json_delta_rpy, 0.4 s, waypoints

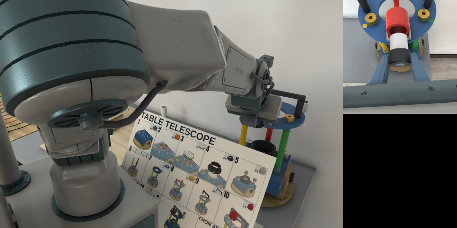R 454 -165 305, 67 20 -71, 32 -95 3, 35. Base. Camera -87 -481 619, 56 69 -45, 78 -63 1

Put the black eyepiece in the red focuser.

{"arm": {"position": {"x": 6.3, "y": 1.6, "z": 4.1}, "grip": 0.24}}
